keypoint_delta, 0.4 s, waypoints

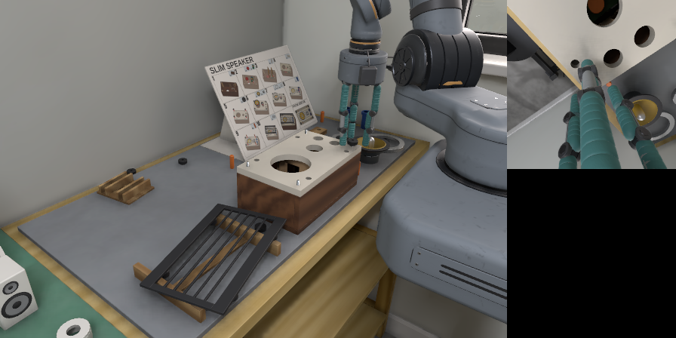R 237 382 889, 0 100 -1, -84 0 54, 45. Base. Camera 524, 0 47 89, 100 0 0

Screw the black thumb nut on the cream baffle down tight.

R500502500493500512507500488
